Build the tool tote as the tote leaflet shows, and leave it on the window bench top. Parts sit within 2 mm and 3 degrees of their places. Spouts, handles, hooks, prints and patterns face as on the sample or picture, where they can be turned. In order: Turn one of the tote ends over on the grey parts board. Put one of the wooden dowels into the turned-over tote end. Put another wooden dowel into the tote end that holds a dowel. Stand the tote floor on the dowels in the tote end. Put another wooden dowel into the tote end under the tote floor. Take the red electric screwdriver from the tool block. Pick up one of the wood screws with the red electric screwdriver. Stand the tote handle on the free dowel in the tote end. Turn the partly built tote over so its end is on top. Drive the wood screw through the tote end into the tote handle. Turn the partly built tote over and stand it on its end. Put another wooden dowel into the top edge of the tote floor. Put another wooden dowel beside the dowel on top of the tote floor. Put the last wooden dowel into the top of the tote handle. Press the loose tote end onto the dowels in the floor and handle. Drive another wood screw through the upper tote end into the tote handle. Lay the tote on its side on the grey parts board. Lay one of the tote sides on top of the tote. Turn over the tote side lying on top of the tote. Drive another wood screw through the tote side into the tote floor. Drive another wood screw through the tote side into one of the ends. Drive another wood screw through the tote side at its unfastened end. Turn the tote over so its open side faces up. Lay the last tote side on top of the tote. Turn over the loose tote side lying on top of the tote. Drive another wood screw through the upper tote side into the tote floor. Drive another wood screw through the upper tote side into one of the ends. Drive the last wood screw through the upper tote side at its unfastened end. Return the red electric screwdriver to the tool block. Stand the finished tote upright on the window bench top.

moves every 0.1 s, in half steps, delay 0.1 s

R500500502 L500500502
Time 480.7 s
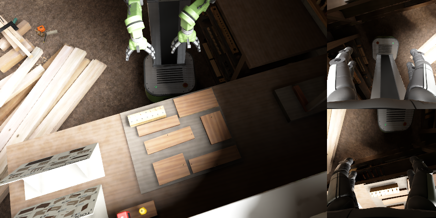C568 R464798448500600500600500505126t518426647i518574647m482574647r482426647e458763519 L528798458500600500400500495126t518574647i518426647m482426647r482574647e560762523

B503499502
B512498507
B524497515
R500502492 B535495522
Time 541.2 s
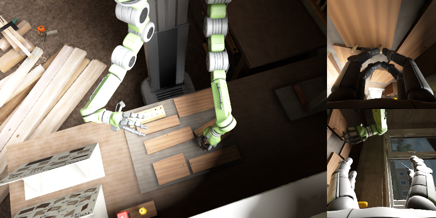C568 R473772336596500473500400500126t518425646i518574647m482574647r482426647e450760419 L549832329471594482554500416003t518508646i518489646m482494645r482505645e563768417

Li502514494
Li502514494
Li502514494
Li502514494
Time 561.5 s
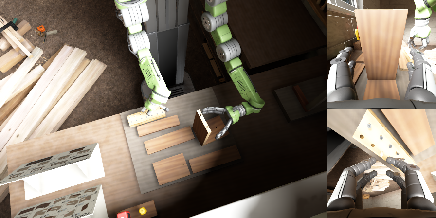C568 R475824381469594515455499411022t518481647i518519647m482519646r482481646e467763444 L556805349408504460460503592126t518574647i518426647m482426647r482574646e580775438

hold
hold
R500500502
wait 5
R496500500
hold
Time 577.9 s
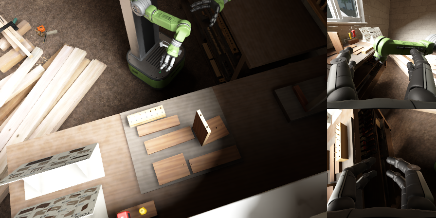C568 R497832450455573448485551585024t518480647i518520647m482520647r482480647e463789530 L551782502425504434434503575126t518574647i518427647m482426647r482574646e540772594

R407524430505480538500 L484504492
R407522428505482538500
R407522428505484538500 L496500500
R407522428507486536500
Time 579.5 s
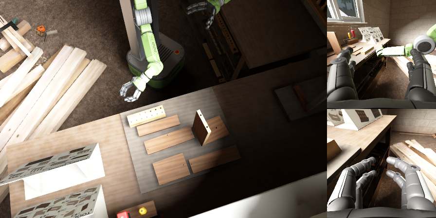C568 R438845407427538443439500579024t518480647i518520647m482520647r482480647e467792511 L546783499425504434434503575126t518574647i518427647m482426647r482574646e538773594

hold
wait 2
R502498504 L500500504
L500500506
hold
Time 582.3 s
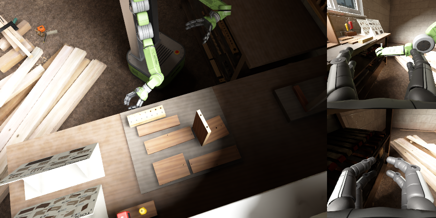C568 R439880407427538443439500579024t518480647i518520647m482520647r482480647e467825511 L546818499425504434434502575126t518574647i518427647m482426647r482574646e538806594

R500542502e500546502 L500542502e500546500
R500544502e500546500 L500546504e500546500
R500542502e500544500 L500544504e500544500
R500544502e500544500 L498544502e500544500
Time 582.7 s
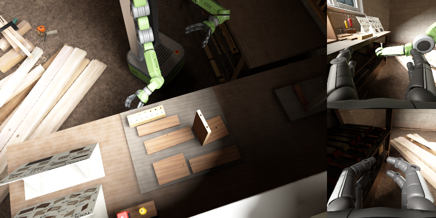C568 R439890407427538443439500579024t518480647i518520647m482520647r482480647e467835511 L546828499425504434434502575126t518574647i518427647m482426647r482574646e538816594

R500542502e500544500 L498540502e500544498
R498544502e500544500 L500544502e502546498
R498540502e500544500 L500542502e502544498
R500542502e500544500 L500544502e502544498
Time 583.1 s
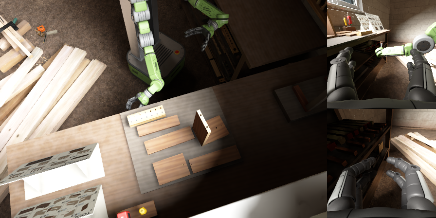C568 R439899407427538443439500579024t518480647i518520647m482520647r482480647e467844511 L546837499425504434434502575126t518574647i518427647m482426647r482574646e538825594

R500540502e500544500 L500540502e500544500
R500542502e500544500 L500542502e500544500
R500542500e500544500 L500544502e500544500
R500544500e500544498 L498544502e500544500
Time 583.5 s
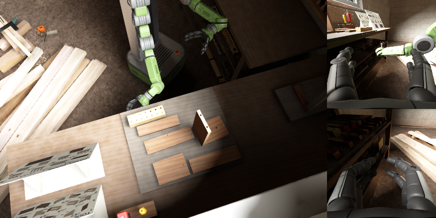C568 R439907407427538443439500579024t518480647i518520647m482520647r482480647e467854511 L546845499425504434434502575126t518574647i518427647m482426647r482574646e538835594

R500542502e500544500 L498542502e500544500
R500542502e500544500 L500542502e500544500
R500544502e500544500 L500544502e502546498
R500542502e500544500 L500542502e502544500
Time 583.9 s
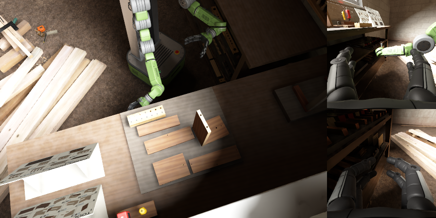C568 R439918407427538443439500579024t518480647i518520647m482520647r482480647e467863511 L546856499425504434434502575126t518574647i518427647m482426647r482574646e538844594

R500540502e500544500 L500542502e500542500
R500540500e500544500 L500542502e500542500
R500544500e500544500 L500544502e500546500
R498542500e500544500 L498542502e500546500
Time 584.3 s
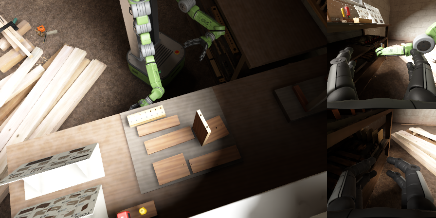C568 R439926407427538443439500579024t518480647i518520647m482520647r482480647e467873511 L546864499425504434434502575126t518574647i518427647m482426647r482574646e538853594

R498542502e500544500 L498542502e500544500
R500540502e500542502 L500540502e500542500
R500536502e500542502 L500538502e502542500
R500528500e500542504 L500530502e500540500
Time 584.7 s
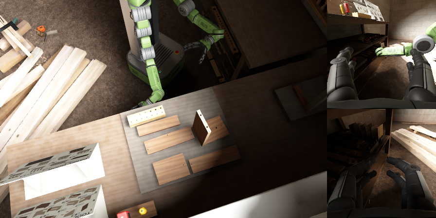C568 R439937407427538443439500579024t518480647i518520647m482520647r482480647e467882511 L546875499425504434434502575126t518574647i518427647m482426647r482574646e538863594

R500522502e500534504 L500524502e500532500
R500516502e500522502 L500516502e500522500
R500510500e500510500 L500510502
R500504500
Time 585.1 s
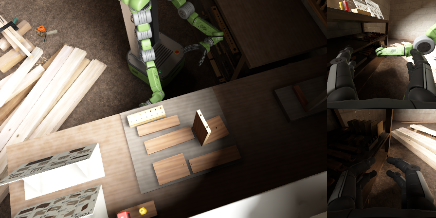C568 R439942407427538443439500579024t518480647i518520647m482520647r482480647e467889512 L546880499425504434434502575126t518574647i518427647m482426647r482574646e538869594

hold
hold
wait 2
R500504502 L498504502
R500512502e500512500 L498512502e500512500
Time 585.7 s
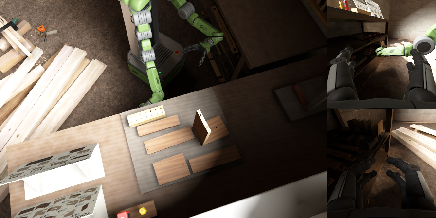C568 R439943407427538443439500579024t518480647i518520647m482520647r482480647e467890511 L546881499425504434434502575126t518574647i518427647m482426647r482574646e538870594

R500520500e500524500 L500522502e500522500
R500528500e500532502 L500530502e502532498
R500534502e500536500 L500534502e502536498
R500542502e500538500 L500542502e502540498
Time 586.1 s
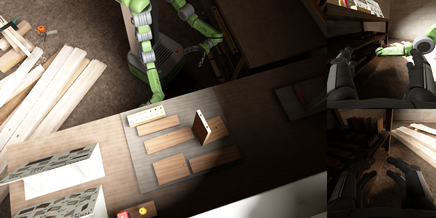C568 R439947407427538443439500579024t518480647i518520647m482520647r482480647e467894511 L546885499425504434434502575126t518574647i518427647m482426647r482574646e538874594

R500550502e500540496 L500548502e502542498
R500548500e500540496 L500548502e502544498
R498544500e500542498 L500544500e500544498
R498538500e500542502 L500540500e500542500
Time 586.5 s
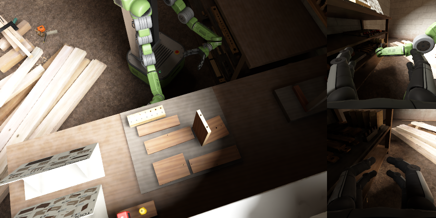C568 R439957407427538443439500579024t518480647i518520647m482520647r482480647e467902511 L546895499425504434434502575126t518574647i518427647m482426647r482574646e538883594

R500538502e500542502 L498540502e500542500
R500538502e500542500 L498540502e500542500
R500542500e500542500 L500542502e500542500
R500540500e500542500 L500540502e502542500
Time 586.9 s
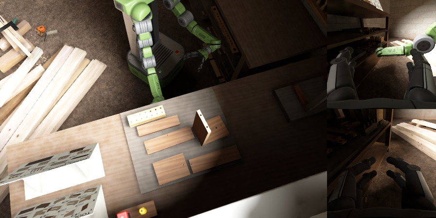C568 R439966407427538443439500579024t518480647i518520647m482520647r482480647e467911511 L546904499425504434434502575126t518574647i518427647m482426647r482574646e538892594

R500540502e500542500 L500542502e500542500
R500538502e500542502 L500540502e500542500
R500542500e500542500 L500542502e502542498
R500540500e500542500 L500540500e500542498
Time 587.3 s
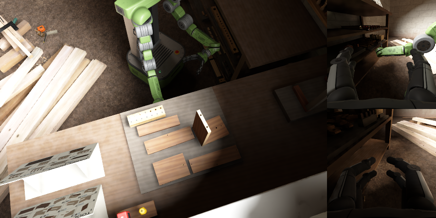C568 R439974407427538443439500579024t518480647i518520647m482520647r482480647e467920511 L546912499425504434434502575126t518574647i518427647m482426647r482574646e538901594

R500540500e500542500 L500540500e500542500
R500540500e500542500 L500540502e500542500
R500540502e500542500 L500542502e500544500
R500538502e500540502 L500540502e500542500
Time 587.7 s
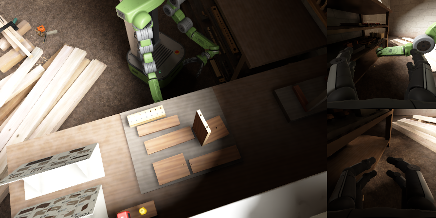C568 R439984407427538443439500579024t518480647i518520647m482520647r482480647e467929511 L546922499425504434434502575126t518574647i518427647m482426647r482574646e538910594

R500538500e500540500 L500538502e500540500
R500540500e500540500 L498540502e500540500
R500540500e500540500 L498540500e500540500
R500536500e500540502 L500538500e500540498
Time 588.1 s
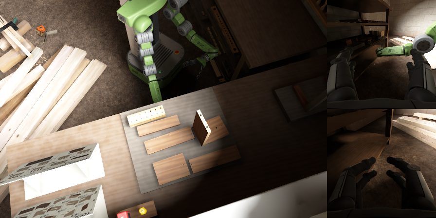C568 R439993407427538443439500579024t518480647i518520647m482520647r482480647e467938511 L546931500425504434434502575126t518574647i518427647m482426647r482574646e538919594

R500538500e500540502 L500538502e502540498
R500540502e500540500 L500540502e500542500
R500540502e500540500 L500540500e500542500
R500536500e500540502 L500538500e500540498
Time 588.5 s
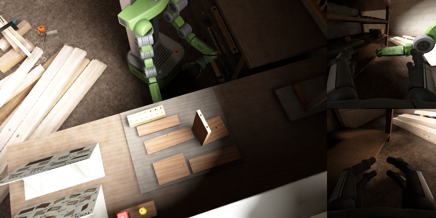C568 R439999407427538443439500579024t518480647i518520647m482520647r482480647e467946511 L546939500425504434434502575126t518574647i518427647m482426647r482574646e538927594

R500538500e500540500 L500538502e500540500
R498538500e500540500 L500540502e500540500
R500540500e500540500 L500540502e500540500
R500538500e500540502 L500538500e500540500
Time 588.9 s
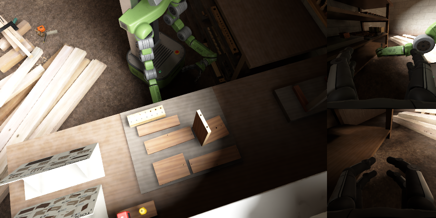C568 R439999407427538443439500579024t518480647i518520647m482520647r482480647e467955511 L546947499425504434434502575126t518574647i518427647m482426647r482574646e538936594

R500536500e500540502 L500538500e500540500
R500534500e500540502 L500534500e500540500
R500528500e498540504 L500528502e500538500
R500520502e498532506 L498520502e500530500
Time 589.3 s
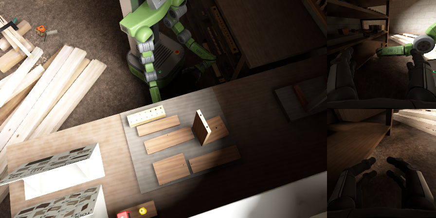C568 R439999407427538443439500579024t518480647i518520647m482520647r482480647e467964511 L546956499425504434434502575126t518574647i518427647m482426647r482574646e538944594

R500512502e500518504 L498512502e500516500
L500506500
hold
hold
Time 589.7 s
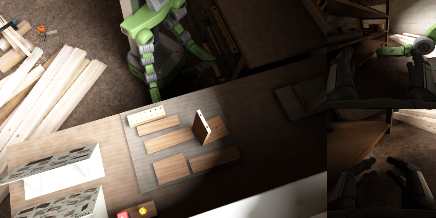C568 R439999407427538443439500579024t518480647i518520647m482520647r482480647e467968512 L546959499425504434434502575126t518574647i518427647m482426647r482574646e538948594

hold
R500500500
R500510500e500512500 L500510502e500512500
R500526500e500528500 L500526502e500528500
R500538500e500538500 L500538502e500540500
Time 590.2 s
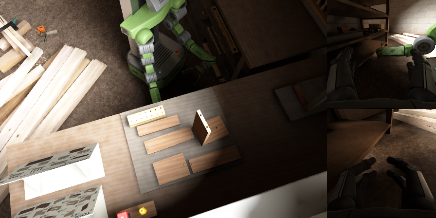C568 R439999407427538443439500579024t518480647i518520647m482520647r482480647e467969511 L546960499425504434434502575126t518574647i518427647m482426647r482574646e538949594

R500534500e500536500 L500536500e500538500
R500522500e500526502 L500524500e500526500
Re500512504
hold
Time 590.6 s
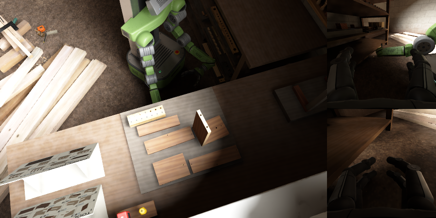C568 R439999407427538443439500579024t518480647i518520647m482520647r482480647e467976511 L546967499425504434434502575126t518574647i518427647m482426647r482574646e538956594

hold
hold
R500490498504496510500
R500480498508492522500
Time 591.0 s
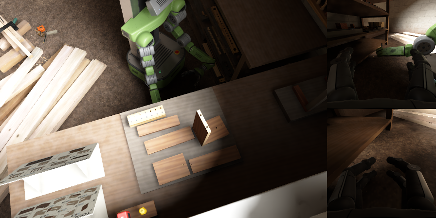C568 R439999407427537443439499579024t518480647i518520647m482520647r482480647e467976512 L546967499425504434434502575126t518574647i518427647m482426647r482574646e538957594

R500468496515486542500
R498458494523480556500
R498458492529474565500
R496466494529470565500
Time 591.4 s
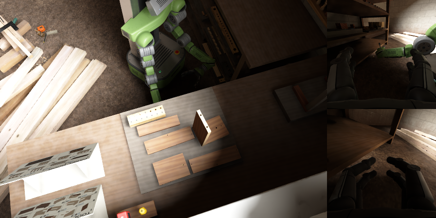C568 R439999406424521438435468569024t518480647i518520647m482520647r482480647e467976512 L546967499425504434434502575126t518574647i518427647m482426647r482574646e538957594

R498478498527470554500
R500490500523472540500
R504498500521470530500
R508510498524464518500
